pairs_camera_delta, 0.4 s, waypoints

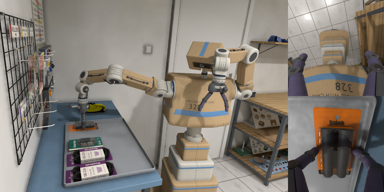R -381 179 1238, -7 96 28, -35 -29 89, 76, tips 0 -46 146, 0 46 147. L 364 68 1029, -6 96 28, -99 -2 -15, 126, tips 0 75 146, 0 -74 147. Base. Camera 566, 7 -96 -28

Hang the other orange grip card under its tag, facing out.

R: position x=+0 y=+0 z=+0 grip=-17 thumb thumb_x=+0 thumb_y=+9 thumb_z=+0 index index_x=+0 index_y=-9 index_z=+0 | L: position x=+0 y=+0 z=+0 rotation rx=+0.0 ry=+0.0 rz=-0.1 | base forward=+0 left=+0 turn_left=+0.0
